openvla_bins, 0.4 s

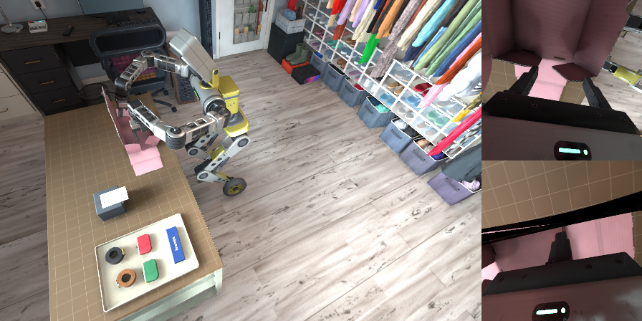R -721 -274 1422, -37 68 63, -46 -72 52, 0. L -524 -137 1322, -6 60 80, 89 -33 32, 86. Base. Camera 1104, 6 -60 -80

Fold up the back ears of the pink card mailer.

128 128 128 128 128 128 1 107 136 121 129 127 129 200 128 128 128
